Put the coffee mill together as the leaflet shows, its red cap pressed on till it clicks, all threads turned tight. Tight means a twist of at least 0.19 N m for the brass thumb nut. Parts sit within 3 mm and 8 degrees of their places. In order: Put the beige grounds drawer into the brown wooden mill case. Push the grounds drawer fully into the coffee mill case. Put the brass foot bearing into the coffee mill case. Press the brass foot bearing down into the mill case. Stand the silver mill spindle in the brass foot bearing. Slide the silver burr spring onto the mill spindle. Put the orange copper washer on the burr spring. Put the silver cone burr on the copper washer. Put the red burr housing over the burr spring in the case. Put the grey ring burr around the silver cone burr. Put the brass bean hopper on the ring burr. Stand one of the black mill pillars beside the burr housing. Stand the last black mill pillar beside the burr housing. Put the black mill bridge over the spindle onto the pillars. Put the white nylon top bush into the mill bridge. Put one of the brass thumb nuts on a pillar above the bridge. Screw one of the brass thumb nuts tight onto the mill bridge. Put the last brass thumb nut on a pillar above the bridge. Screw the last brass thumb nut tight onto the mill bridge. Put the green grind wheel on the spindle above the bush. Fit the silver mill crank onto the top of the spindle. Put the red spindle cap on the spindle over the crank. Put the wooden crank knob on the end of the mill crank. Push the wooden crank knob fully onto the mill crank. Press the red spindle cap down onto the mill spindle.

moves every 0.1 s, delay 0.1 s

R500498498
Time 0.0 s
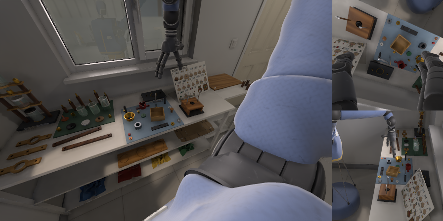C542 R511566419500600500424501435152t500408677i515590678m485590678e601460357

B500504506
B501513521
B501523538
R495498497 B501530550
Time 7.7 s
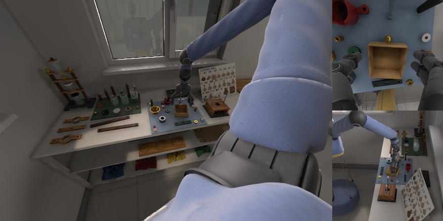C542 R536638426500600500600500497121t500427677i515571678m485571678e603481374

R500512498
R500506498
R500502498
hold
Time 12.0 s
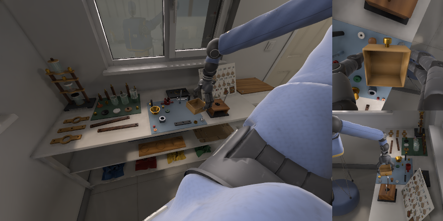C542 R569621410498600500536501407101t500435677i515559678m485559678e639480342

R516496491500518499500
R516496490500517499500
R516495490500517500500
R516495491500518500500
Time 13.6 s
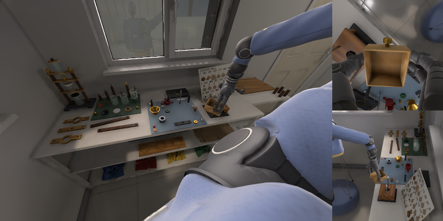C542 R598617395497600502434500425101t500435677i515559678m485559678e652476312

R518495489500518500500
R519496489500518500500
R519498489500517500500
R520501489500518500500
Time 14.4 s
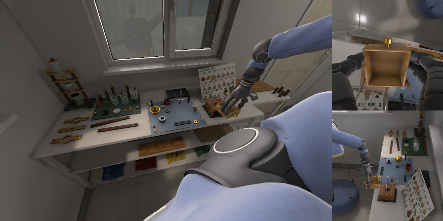C542 R614621387498600503404500471101t500435677i515559678m485559678e657477301

R503533498501510500500
R500535499500504500500
R499530499
R499520499
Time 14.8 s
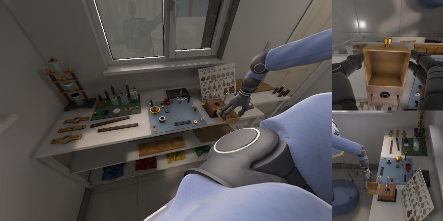C542 R616636386499600503401500484101t500435677i515559678m485559678e660485308

R499508499
hold
hold
hold
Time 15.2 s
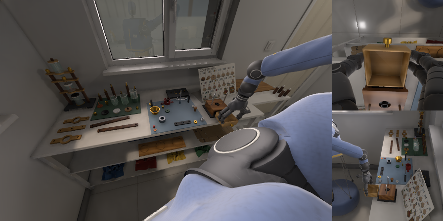C542 R616640386500600504401500484101t500435677i515559678m485559678e660486309

hold
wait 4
R499499501
R499500502
R498501503499500499500
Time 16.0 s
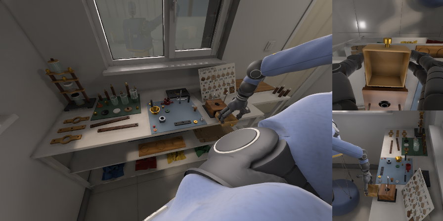C542 R616640387499600504401500484101t500435677i515559678m485559678e661487310

R498501504
R498501504499500499500
R498501503498500499500
R498502503
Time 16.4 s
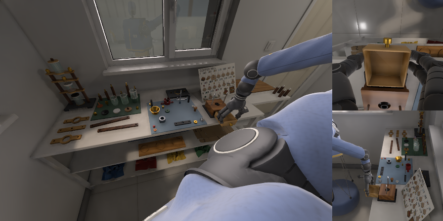C542 R615641388501600501401501484101t500435677i515559678m485559678e660488314

R499502503
R499500503
R499499504
R499499504
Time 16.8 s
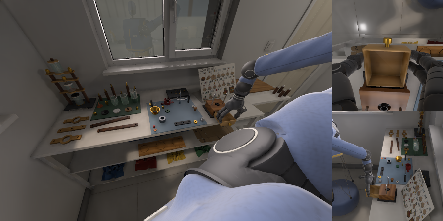C542 R615642390501600500401501484101t500435677i515559678m485559678e660489316

R499499504
R498498505
R498498505
hold
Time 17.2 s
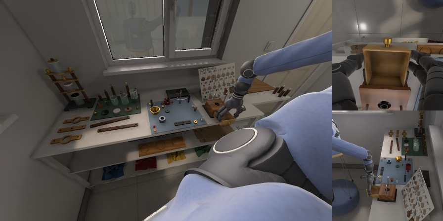C542 R614642392501600500401501484101t500435677i515559678m485559678e659490318

R499499500
hold
hold
R499498506501501499500
R497498514
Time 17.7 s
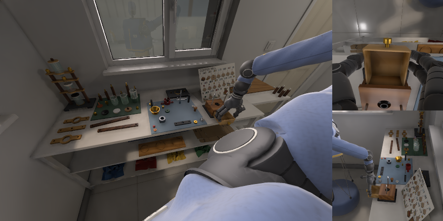C542 R614643393501600501401501484101t500435677i515559678m485559678e659491319

R496499517501500500500
R497499517501500500500
R497499515
R497499513
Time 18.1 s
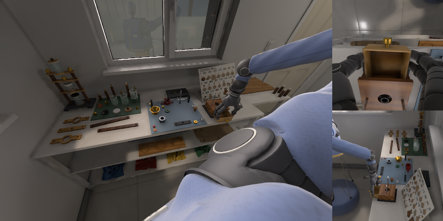C542 R613643400501600502401502484101t500435677i515559678m485559678e659494324

R498499508
hold
hold
hold
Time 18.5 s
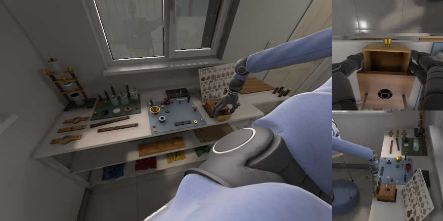C542 R613643404501600502401502484101t500435677i515559678m485559678e659495325

Rt500511500i500492500m500492500
Rt500501500i500499500m500500501
Rt500499500i500501500m500501500
Rt500498500i500503500m500503500
Rt500497500i500504500m500503500
Rt500493500i500508500m500508500
Rt500493500i500509500m500509500
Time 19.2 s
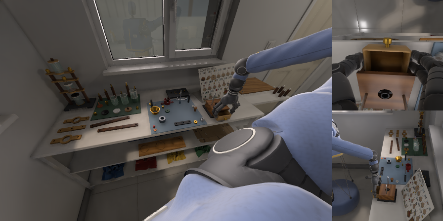C542 R613643404502600502401502484112t500430677i515565678m485565678e659495325

Rt500497500m500506500
hold
hold
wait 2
R501498492
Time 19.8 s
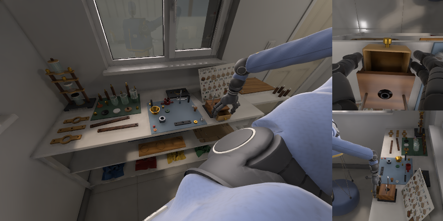C542 R613643404502600502401502485121t500427677i515571678m485570678e659495325

R503498481
R504498469
R506498460
R513499462
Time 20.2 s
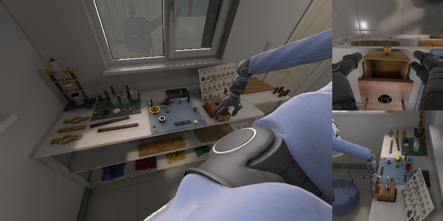C542 R614643394502600502401502485121t500427677i515571678m485570678e659490317

R523501472499499501500
R532503486
R538505498
R534504506499500500500
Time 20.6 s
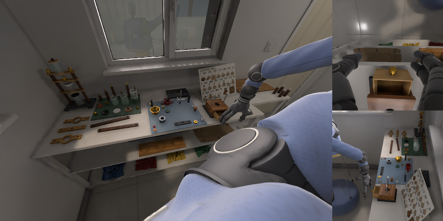C542 R625644385501600502401501484121t500427677i515571678m485570678e660486309

R523502510
R510501514
R501500517
R497499520500500500500
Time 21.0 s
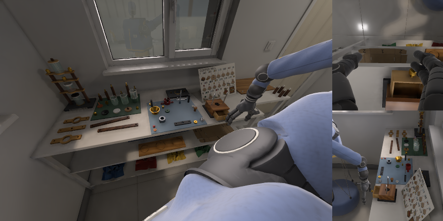C542 R634646390500600501401501484121t500427677i515571678m485570678e660487312

R496498522
R495499521
R496499519
R497498515
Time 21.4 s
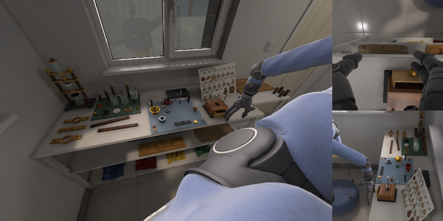C542 R632646398500600500401500483121t500427677i515571678m485570678e660490317

R497498511m500501499
R498498506
Rm500501500
R500498500500500500500
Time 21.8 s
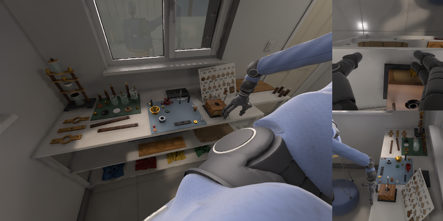C542 R631646403500600500401500484121t500427677i515571678m485571678e659492320

hold
R499499499
R500496496t500509500i500491500m500491500
R501490491t500512500i500488500m500488500
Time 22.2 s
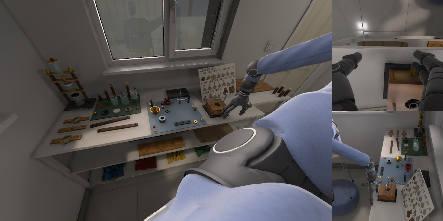C542 R632645403500600500401500483117t500429677i515569678m485570678e659491320

R499478490t500511500i500488500m500488500
R496463494500501500500t500506500i500488500m500488500e499488485
R487459501500502500500t500504500i500488500m500488500e497489490
R475464506500502500500t500504500i500488497m500488499
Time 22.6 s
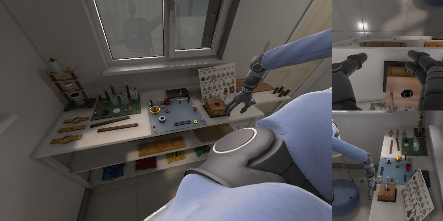C542 R629632401500600501401501485090t500440677i515553678m485553678e658485313

R464477509499502500500t500507500i500488491m500488492
R458489511499503500500t500509500i500487485m500488487
R455498511499503500500t500509499i500488486m500488485
R454501511500503501500t500512491i500489492m500489490
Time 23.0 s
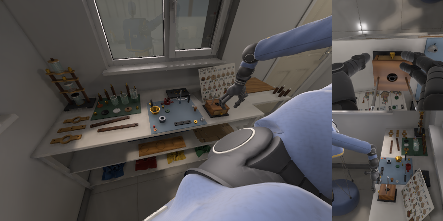C542 R613626406501600500401501489064t500450676i515535663m485536665e656486321

R454501510500503501500t500512486i500490497m500490495
R454501510500503500500t500512485i500494499m500491498
R455501510500503500500t500510490i500494499
R454502511500503501500t500507496i500495500m500495500
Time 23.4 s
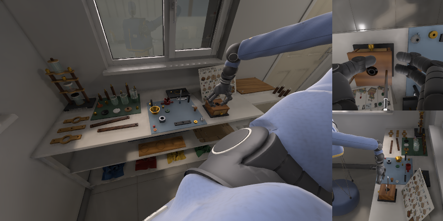C542 R593627411501600500400501494037t500466660i515526660m485525660e654494334

R454501511500504501500t500506499i500496500m500496500
R455501510500504500500t500505500
R455501510500503500500t500505500
R455501511500503500500i500499499
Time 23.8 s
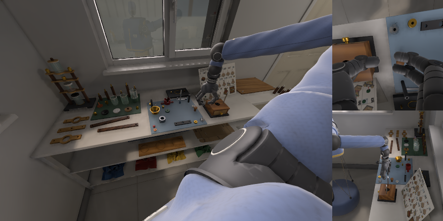C542 R573628416501600500400501499026t500473659i515522660m485522660e650507349

R460501509501503500500t500505498i500496498m500497498
R467501506501503501500t500501500i500499500m500499500
R473500505500502501500t500504498i500497499m500497499
R475499505500502500500t500501501i500502501m500502501e490535523
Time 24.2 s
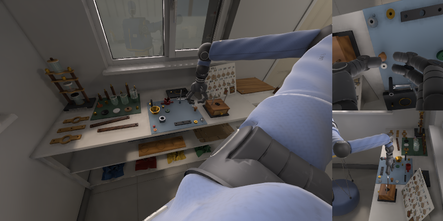C542 R558629420500600500400500503021t500477658i515520659m485520659e646521361

R479500505500502500500e490522518
R483500504t500499501e489497511
R485498502501501500500e485480508
R485498502e484476507
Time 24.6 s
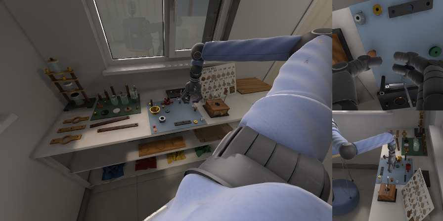C542 R550630422501600500400501505022t500477659i515521660m485522660e640521367

R485499503500501501500e484477506
R483499504500502501500e482476507
R478499505500502501500e472467510
R470499507500502501500e461459513
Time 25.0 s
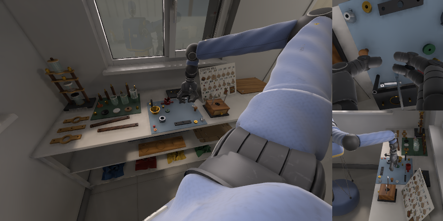C542 R543630424501600500400501508022t500477658i515522660m485522660e629507371

R464499508501503501500e457468516
R460500509500503501500
R458500510500503501500
R457501511501503501500
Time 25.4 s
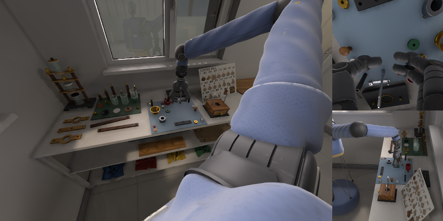C542 R529631428501600499401501511023t500477658i515522660m485522660e614496377

R455501511501503501500
R455501510500503501500
R458506509500503501500
R466517508
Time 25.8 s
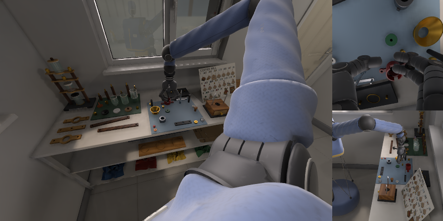C542 R507633433501600499401502516023t500477658i515522660m485522660e590492387

R475524506501502501500
R487523503
R496516501
R501507499
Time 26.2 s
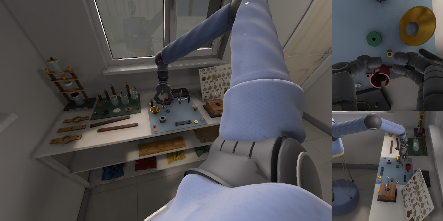C542 R500643435501600500402501518023t500477658i515522660m485522660e581496392

R501500498
hold
hold
hold
hold
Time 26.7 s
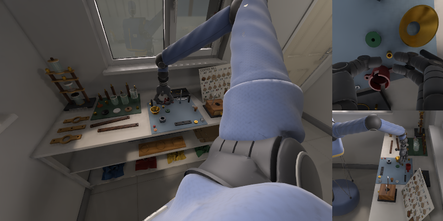C542 R500643435501600500402501518023t500477658i515522660m485522660e581496392

R501498498
hold
hold
hold
R499507499
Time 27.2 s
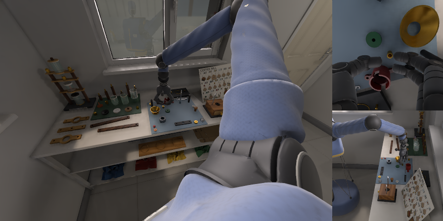C542 R500643435501600500402500518023t500477658i515522660m485522660e582496392

R499515499
R500518499500501501500
R499516499
R500512498
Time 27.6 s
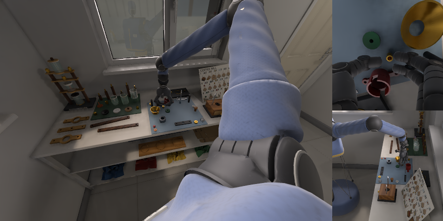C542 R500650435500600500402500519023t500477658i515522660m485522660e580501394

R500507498
hold
hold
hold
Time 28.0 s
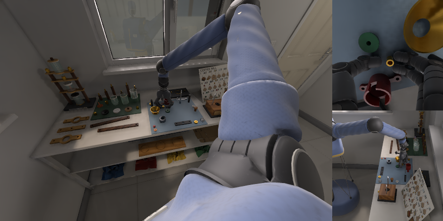C542 R500653435500600500402500519023t500477658i515522660m485522660e580502395

hold
Rt500505500i500496500m500496500
Rt500506500i500495500m500495500
Ri500495500m500495500
Rt500503500i500495500m500495500
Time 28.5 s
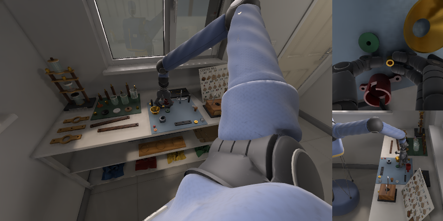C542 R500653435500600500402500519013t500482658i515517660m485518660e580502395

Rt500503500i500495500m500495500
Rt500503500i500495500m500495500
Rt500503500i500495500m500495500
Rt500504500i500495500m500495500
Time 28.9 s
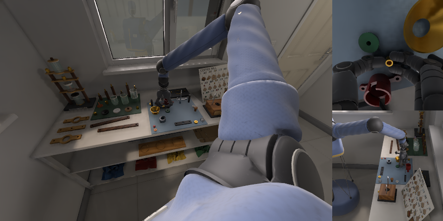C542 R500653435500600500402500519005t500485659i515513660m485512660e580502395

Rt500499500i500500499m500495500
Rt500501499i500499499m500499499
R500499499t500503498i500497498
Rt500502498i500498499m500501499
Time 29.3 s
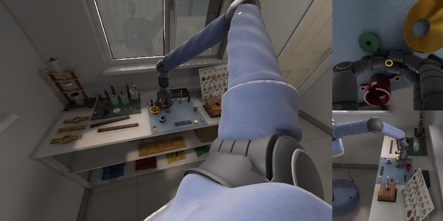C542 R500653435500600500402500519003t500485659i515511660m485510660e580502395

Rt500502499i500497499m500499499
hold
hold
R500494499t500502499
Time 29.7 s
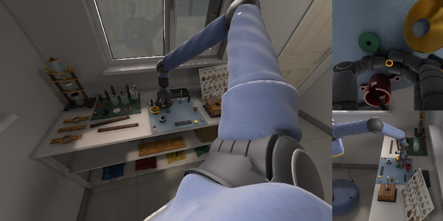C542 R500653435500600500402500519003t500485658i515511660m485510660e580502395

R500488499
R501477498500499500500
R506469498500497500500
R521468497500493500500
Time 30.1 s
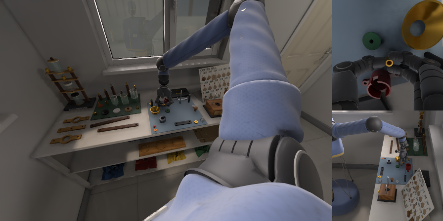C542 R501645435499600500401499517003t500486658i515511660m485510660e583498392

R538472497500489500500t500503499
R547476496500486500500
R549478496500484499500
R548479496500483499500i500496498m500498499
